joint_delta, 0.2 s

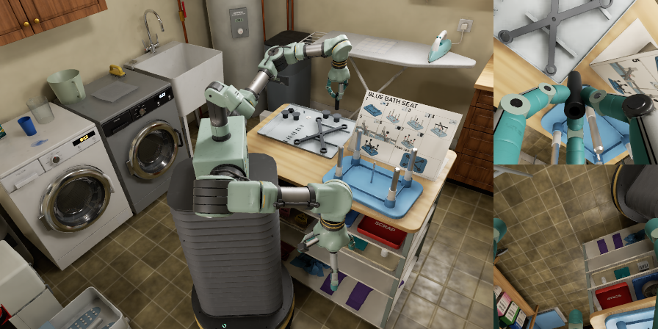R joints 3 134 -6 110 -75 89 74, 334 -456 1112, 0 0 -100, 0 100 0, 142, tips 0 -82 147, 71 41 147, -71 41 147. L joints 128 50 -115 76 -117 125 13, 521 416 1130, 4 6 -100, 82 56 7, 13, tips 0 14 146, 14 -7 146, -12 -8 146. Torso joints 329. Base. Camera 188 -1056 1952, -6 78 -63, 100 1 -9

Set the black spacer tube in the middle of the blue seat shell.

L484417531468521511547487t500486492i480511488m517510488 B500500500
